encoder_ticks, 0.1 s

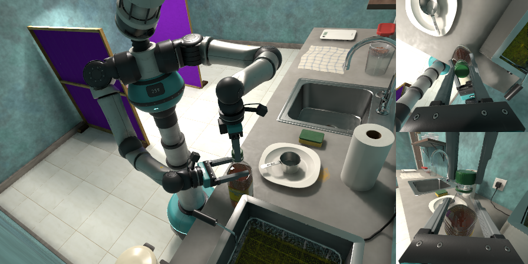R joints 30 -2 -31 72 -90 64 -76, 411 202 211, -5 99 -15, 100 5 1, 61. L joints 85 50 -76 103 -91 101 132, 411 194 281, -1 1 -100, 98 -17 -1, 35. Torso joints 411. Camera 945 40 861, -76 7 -65, 24 96 -17
2386,2026,1693,2867,1020,2778,1179,61,3010,2614,1187,3216,1010,3200,3554,35,411

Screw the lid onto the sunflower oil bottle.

2386,2026,1693,2867,1020,2778,1179,54,3009,2614,1187,3216,1010,3199,3554,0,411
